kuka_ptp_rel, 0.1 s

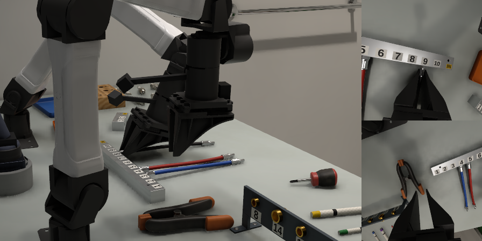R joints 19 0 105 76 90 23, 267 -208 920, -3 0 -100, 7 100 0, 21. L joints 39 38 86 79 81 46, 258 66 821, -39 11 -92, -12 98 17, 12. Camera -97 -1124 1278, 36 88 -30, 93 -37 2

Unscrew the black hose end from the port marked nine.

R: GRIP(21.0)
L: PTP_REL {A1 0.00, A2 -0.11, A3 0.14, A4 -0.16, A5 -0.27, A6 -0.30}
L: GRIP(25.1)
